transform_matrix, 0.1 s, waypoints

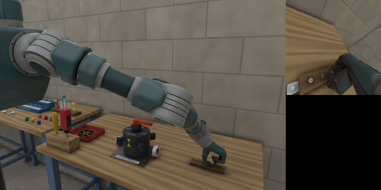R 546 -515 20, 0 1 -100, 71 -71 -1, 10, tips 18 29 106, 18 65 108, 6 43 74, -10 40 66, -21 39 60. Base. Camera -272 -641 538, 84 49 -24, 50 -86 -1
matrix: 0.706 0.708 -0.005 0.546 0.708 -0.706 0.010 -0.515 0.004 -0.011 -1.000 0.020; gripper: 0.010; thumb: 0.018 0.029 0.106; index: 0.018 0.065 0.108; middle: 0.006 0.043 0.074; ring: -0.010 0.040 0.066; little: -0.021 0.039 0.060
base: 0.000 0.000 0.000

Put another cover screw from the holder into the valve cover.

gripper: 0.005; thumb: 0.017 0.033 0.106; index: 0.018 0.061 0.108; middle: 0.006 0.043 0.073
base: 0.001 0.000 0.001
